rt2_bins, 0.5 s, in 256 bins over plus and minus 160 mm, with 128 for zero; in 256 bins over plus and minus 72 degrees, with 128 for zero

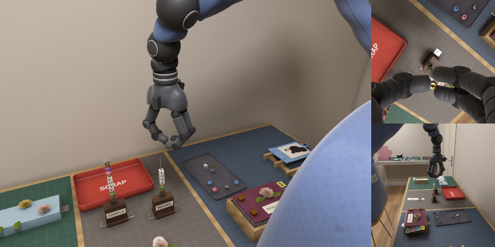R 546 76 226, 0 -1 -100, -85 -52 0, 1, tips 0 -14 158, 15 8 158, -15 12 161. Camera -28 330 609, 78 -42 -46, -48 -88 -1

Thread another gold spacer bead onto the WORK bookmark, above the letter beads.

0 117 145 132 128 128 128 255 128 128 128 128 128 128 128 127 128
